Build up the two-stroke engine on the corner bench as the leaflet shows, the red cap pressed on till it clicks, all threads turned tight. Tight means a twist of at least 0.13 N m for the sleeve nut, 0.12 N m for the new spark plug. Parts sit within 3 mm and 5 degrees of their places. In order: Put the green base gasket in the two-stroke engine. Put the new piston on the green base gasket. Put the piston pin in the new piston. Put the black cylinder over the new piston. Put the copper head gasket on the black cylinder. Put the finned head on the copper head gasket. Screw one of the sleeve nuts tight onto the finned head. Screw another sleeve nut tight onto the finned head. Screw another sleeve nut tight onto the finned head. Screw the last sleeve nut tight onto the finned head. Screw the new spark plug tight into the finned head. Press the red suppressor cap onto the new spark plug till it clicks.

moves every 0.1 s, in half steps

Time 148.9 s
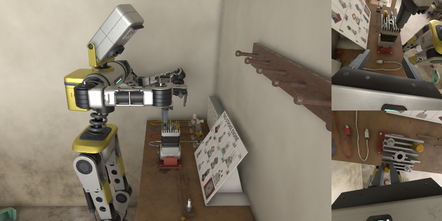C522 R497650584499600500528500404016e493588512 L513642624487564424401500516090e454631683

R499500499500612500500
R499500499500612500500
R499500499500612500500
R499500499500612500500
R499500499500612500500
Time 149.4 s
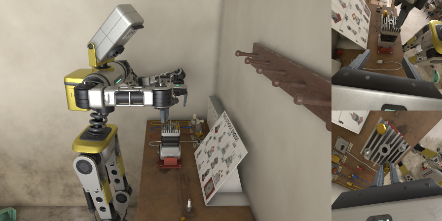C522 R497650584499600500431500428016e493588512 L513642624487564424401500516090e454631683

R499500499500596500500
R499500499500552500500
R499500499500516500500
hold
hold
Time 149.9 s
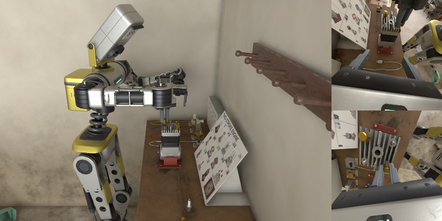C522 R497650584499600501411500454016e493588511 L513642624487564424401500516090e454631683

R499500499500502500510
R499500499500502500509
hold
hold
R500500500500480500500
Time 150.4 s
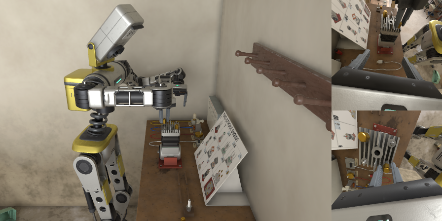C522 R496650583499600501412500453025e493588511 L513642624487564424401500516090e454631683

R500500500500436500500
R500500500500398500500
R500500500500384500500
R500500500500382500500
R500500500500382500500
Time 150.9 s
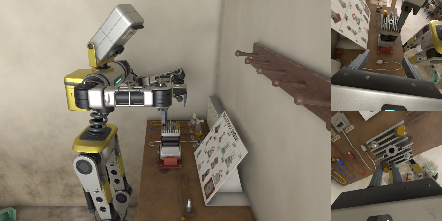C522 R496650583499600500489500401025e493588511 L513642624487564424401500516090e454631683

R500500500500382500500
R500500500500382500500
R500500500500382500500
R500500500500382500500
R500500500500382500500
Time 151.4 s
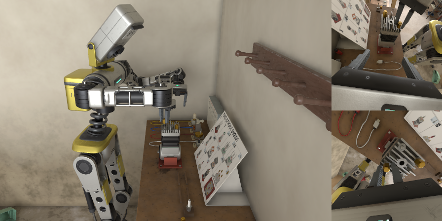C522 R496650583500600499585500447025e493588512 L513642624487564424401500516090e454631683

R500500500500382500500
R500500500500382500500
R500500500500382500500
R500500500500382500500
R500500500500382500500
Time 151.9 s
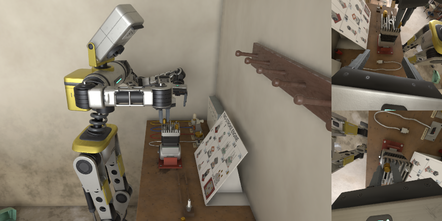C522 R496650583501600500584500554025e493588512 L513642624487564424401500516090e454631683

R501500501499382501500
R501500501499382501500
R500500500500394500500
R500500500500424500500
R500500500500456500500
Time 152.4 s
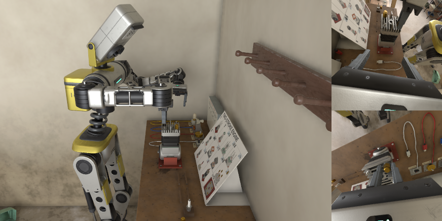C522 R497650583501600500510500600025e493588512 L513642624487564424401500516090e454631683

R500500500500482500500
R500500500500496500475
hold
R500500497
hold
R500500497500518500500
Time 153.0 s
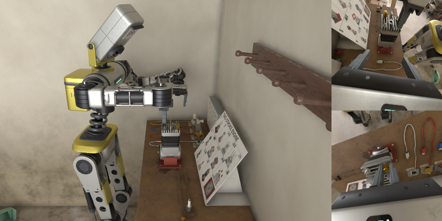C522 R497650584501600500505500600016e493588512 L513642624487564424401500516090e454631683

R500500497500560500500
R500500497500596500500
R500500497500610500500
R500500497500612500500
R500500497500612500500
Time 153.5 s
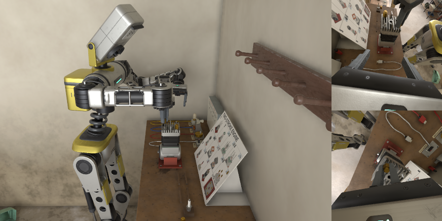C522 R497650584501600500576500565016e493588512 L513642624487564424401500516090e454631683

R500500497500612500500
R500500497500612500500
R500500497500614500500
R500500497500614500500
R500500497500612500500
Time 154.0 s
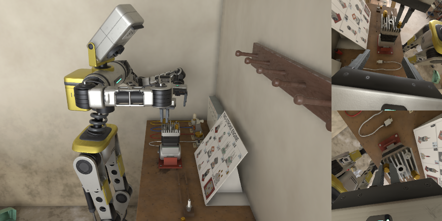C522 R497650584500600499594500466016e493589512 L513642624487564424401500516090e454631683

R500500497500612500500
R500500497500612500500
R500500497500612500500
R500500497500612500500
R499500499500612500500
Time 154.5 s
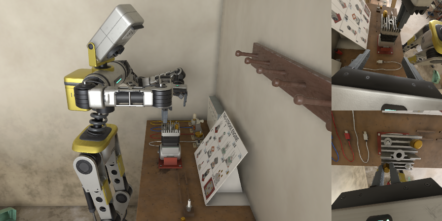C522 R497650584499600500517500402016e493589512 L513642624487564424401500516090e454631683

R499500499499612499500e500492503
R499500499500612500500
R499500499500612500500
R500500497500612500500
R499500499500594500500
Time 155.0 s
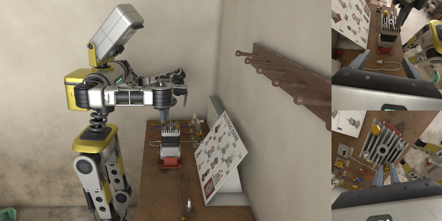C522 R497650584500600501423500437016e493588511 L513642624487564424401500516090e454630683

R499500499500550500500
hold
hold
R499500499500500500510
R499500499500500500509
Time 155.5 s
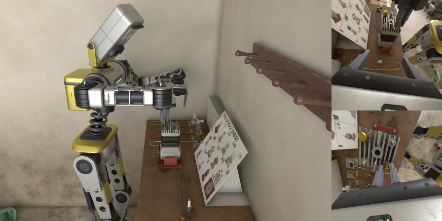C522 R497650584500600501411500455026e493588511 L513642624487564424401500516090e454630683

hold
hold
R501500499500496500500
R500500500500460500500
R500500500500412500500
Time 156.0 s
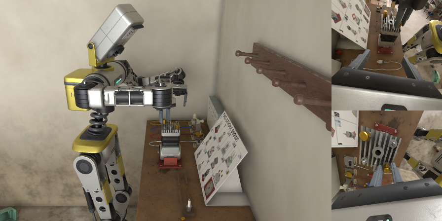C522 R497650583500600501417500444025e493588511 L513642624487564424401500516090e454630683

R500500500500388500500
R500500500500384500500
R500500500500382500500
R500500500500382500500
R500500500500382500500
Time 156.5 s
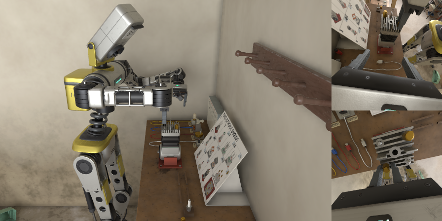C522 R497650583499600500511500401025e493588511 L513642624487564424401500516090e454630683

R500500500500382500500
R500500500500382500500
R500500500500382500500
R500500500500382500500
R500500500500382500500
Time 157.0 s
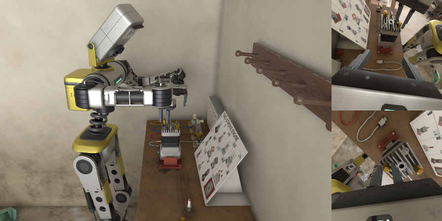C522 R497650583499600499594500467025e493588512 L513642624487564424401500516090e454630683

R500500500500382500500
R500500500500382500500
R500500500500382500500
R500500500500382500500
R500500500500382500500
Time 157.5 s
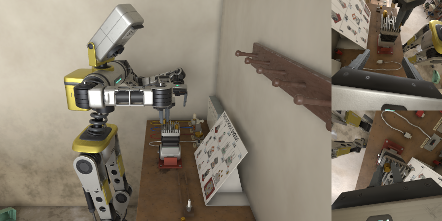C522 R497650583501600499571500571025e493588512 L513642624487564424401500516090e454630683

R501500501500384500500
R501500501500408500500
R500500500500442500500
R499500499500470500500
R500500500499490501475
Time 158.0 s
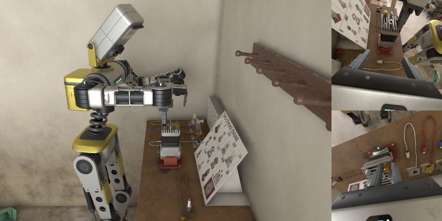C522 R497650583501600500506500600025e493588511 L513642624487564424401500516090e454630683

hold
R500500500
hold
R500500497500504500500
R500500497500538500500
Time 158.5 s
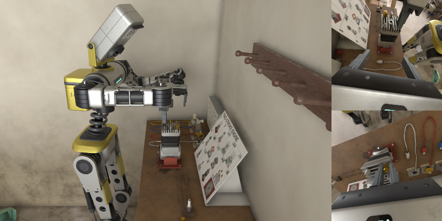C522 R497650584501600500510500599016e493588512 L513642624487564424401500516090e454630683

R500500497500582500500
R500500497500606500500
R500500497500610500500
R500500497500612500500
R500500497500612500500
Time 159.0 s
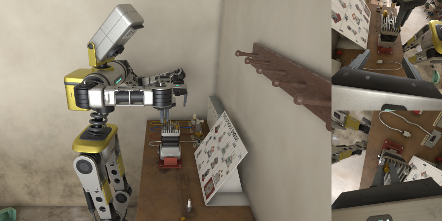C522 R497650584500600499588500547016e493588512 L513642624487564424401500516090e454630683

R500500497500612500500
R500500497500612500500
R500500497500612500500
R500500497499612499500
R500500497499612499500
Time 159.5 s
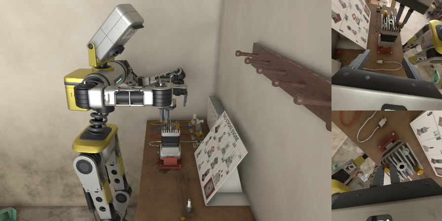C522 R497650584499600500585500447016e493588512 L513642624487564424401500516090e454630683

R500500497500612500500
R500500497500612500500
R500500497500612500500
R499500499500612500500
R499500499500612500500
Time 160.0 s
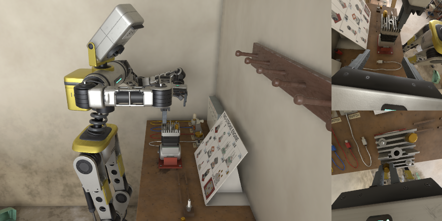C522 R497650584499600500497500400016e493589512 L513642624487564424401500516090e454630683

R499500499500612500500
R499500499500612500500
R500500497500612500500
R500500497500608500500
R499500499500574500500
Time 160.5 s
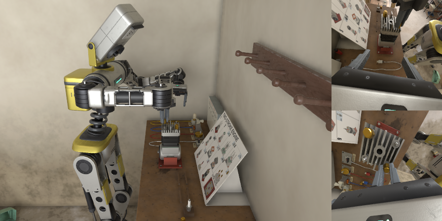C522 R497650584500600501414500448016e493589511 L513642624487564424401500516090e454630683

R499500499500532500500
hold
hold
R499500499500500500510
R499500499500500500509
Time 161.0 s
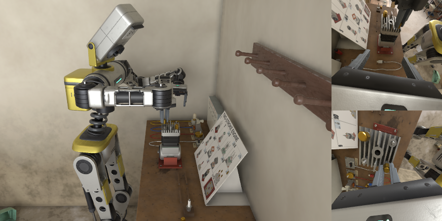C522 R497650584500600501411500454026e493589511 L513642624487564424401500516090e454630683

hold
hold
R500500500500498500500
R500500500500460500500
R500500500500412500500
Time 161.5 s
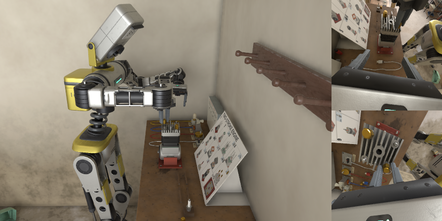C522 R496650583500600501423500436025e493589511 L513642624487564424401500516090e454630683

R500500500500388500500
R500500500500384500500
R500500500500382500500
R500500500500382500500
R500500500500382500500
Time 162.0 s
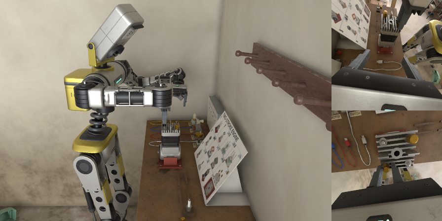C522 R496650583499600500523500403025e493589511 L513642624487564424401500516090e454630683

R500500500500382500500
R500500500500382500500
R500500500500382500500
R501500499500382500500
R500500500500382500500
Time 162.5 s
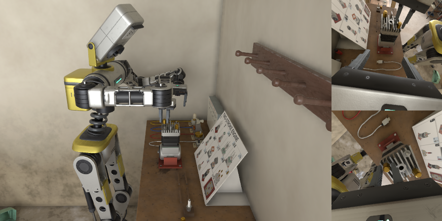C522 R497650583500600499598500479025e493589512 L513642624487564424401500516090e454630683

R500500500500382500500
R500500500500382500500
R500500500500382500500
R500500500500382500500
R500500500500382500500
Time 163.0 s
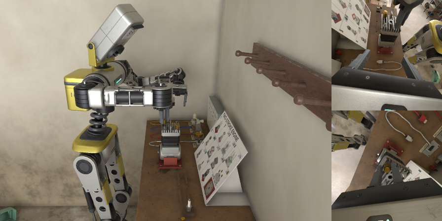C522 R497650583501600500562500579025e493588512 L513642624487564424401500516090e454630683

R500500500500384500500
R500500500500408500500
R500500500500442500500
R500500500500470500500
R500500500500490500475
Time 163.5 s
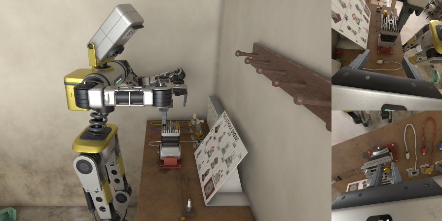C522 R496650583501600500505500600025e493588511 L513642624487564424401500516090e454630683

hold
hold
hold
R500500497499504501500
R500500497499538501500
R500500497500582500500
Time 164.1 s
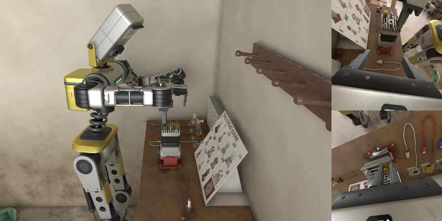C522 R497650584501600500516500599016e493588512 L513642624487564424401500516090e454630683

R500500497500606500500
R500500497500612500500
R500500497500612500500
R500500497500612500500
R500500497500612500500
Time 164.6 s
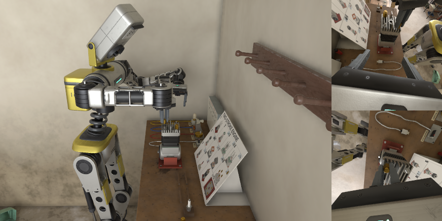C522 R497650584501600500593500538016e493589512 L513642624487564424401500516090e454630683

R500500497500612500500
R499500496500612500500
R499500496500612500500
R499500496500612500500
R499500496500612500500
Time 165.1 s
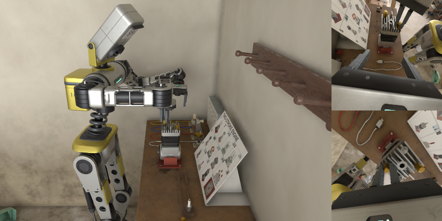C522 R497650584500600500579500439016e493589512 L513642624487564424401500516090e454630683

R499500496500612500500
R497500497500612500500
R497500497500612500500e500496497
R497500497500612500500
R497500497500612500500
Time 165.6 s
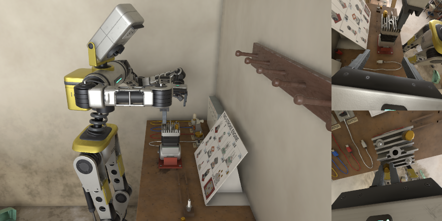C522 R497650584500600500487500401016e493589512 L513642624487564424401500516090e454630683

R497500497500612500500
R499500499500612500500
R499500499500610500500
R499500499500576500500
R499500499500530500500
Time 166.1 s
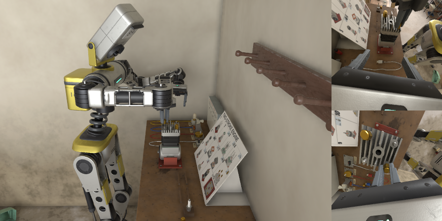C522 R497650584500600500412500452016e493589512 L513642624487564424401500516090e454630683

hold
hold
R499500499500500500510
R499500499500500500509
hold
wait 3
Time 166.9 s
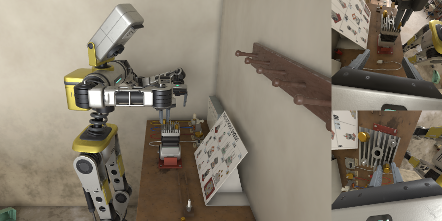C522 R497650583500600500411500454025e493589511 L513642624487564424401500516090e454630683

hold
hold
R500500500500482500500
R500500500500436500500
R500500500500398500500
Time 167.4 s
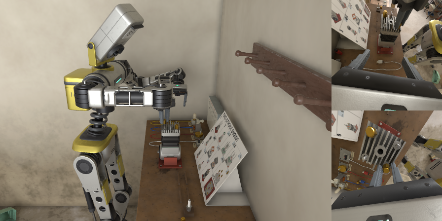C522 R497651583500600500430500428025e493589511 L513642624487564424401500516090e454630683

R500500500500384500500
R500500500500382500500
R500500500500382500500
R500500500499382501500
R500500500499382501500
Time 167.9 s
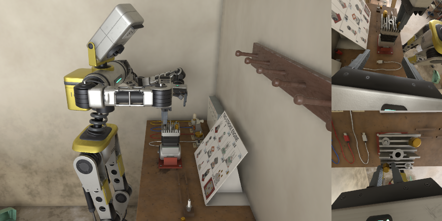C522 R497650583499600499534500406025e493589512 L513642624487564424401500516090e454630683

R500500500500382500500
R500500500500382500500
R500500500500382500500
R500500500501382501500
R500500500501382501500
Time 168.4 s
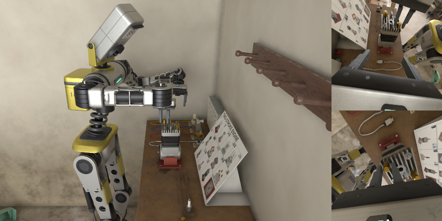C522 R497650583500600499599500490025e493588512 L513642624487564424401500516090e454630683

R500500500500382500500
R500500500500382500500
R500500500500382500500
R500500500500382500500
R500500500500382500500
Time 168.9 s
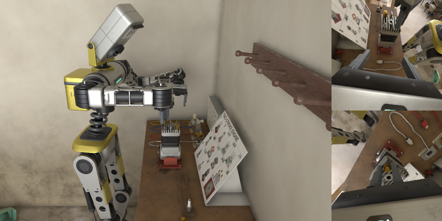C522 R497650583501600500552500585025e493588512 L513642624487564424401500516090e454630683

R501500501500394500500
R501500501500426500500
R500500500500456500500
hold
R500500500500496500475
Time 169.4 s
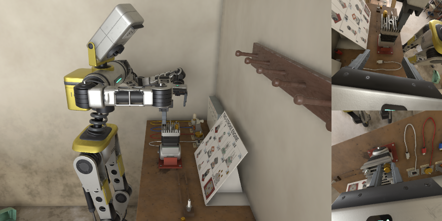C522 R497650583501600500505500600023e493588511 L513642624487564424401500516090e454630683

hold
hold
hold
R500500497500518500500
R500500497500562500500
R500500497500600500500
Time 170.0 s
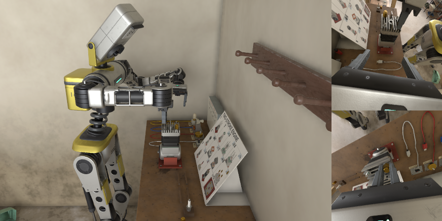C522 R497650584501600500525500597016e493588512 L513642624487564424401500516090e454630683

R500502497500614500500
R500502497500616500500
R500502497500616500500
R500502497500616500500
R500502497500616500500
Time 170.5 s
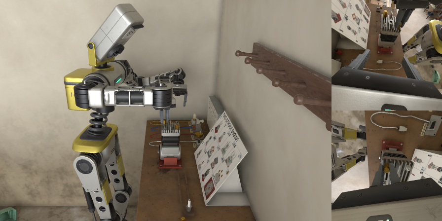C522 R497651584500600500597500523016e493589512 L513642624487564424401500516090e454630683

R500502497500616500500
R500502497500616500500
R500502497500618500500
R500502497500618500500
R500502497500616500500
